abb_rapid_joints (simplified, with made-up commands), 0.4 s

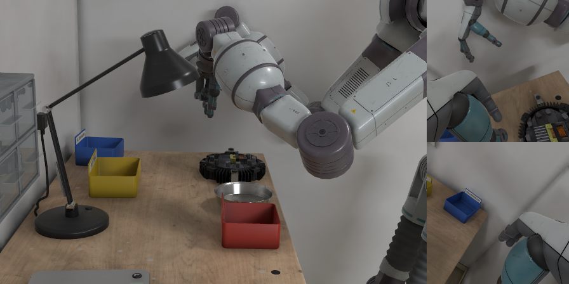R joints 36 14 14 109 15 -104 -9, 672 -390 207, 0 0 -100, 100 0 0, 119, tips 21 -14 152, 30 130 154, 6 130 155. L joints 56 20 -46 103 63 -84 -14, 616 -84 198, 1 0 -100, -28 96 0, 5, tips 22 -38 153, 24 -73 154, 9 -55 92. Torso joints 569. Base. Camera 634 1607 567, -2 -96 -27, -100 1 3
T_ROB_R: MoveAbsJ [35.7,13.6,14.5,109.2,15.5,-104.1,-9.1], v10, fine, tool0;
T_ROB_R: g_MoveTo 119.0;
T_ROB_R: Set_thumb [21.3,-13.5,151.9];
T_ROB_R: Set_index [30.0,129.5,153.6];
T_ROB_R: Set_middle [5.7,130.2,154.5];
T_ROB_L: MoveAbsJ [56.0,20.0,-45.8,102.9,62.9,-83.6,-14.1], v10, fine, tool0;
T_ROB_L: g_MoveTo 5.3;
T_ROB_L: Set_thumb [21.7,-38.3,152.7];
T_ROB_L: Set_index [24.0,-73.5,154.0];
T_ROB_L: Set_middle [8.7,-54.5,92.2];
Set_torso [568.5];
Set_base [0.0,0.0,0.0];

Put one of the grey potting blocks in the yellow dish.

T_ROB_L: MoveAbsJ [53.8,19.0,-48.4,97.9,68.3,-81.3,-29.3], v200, fine, tool0;
T_ROB_L: g_MoveTo 6.1;
T_ROB_L: Set_thumb [21.3,-38.8,153.1];
T_ROB_L: Set_index [23.7,-77.5,154.5];
T_ROB_L: Set_middle [8.3,-54.6,93.6];
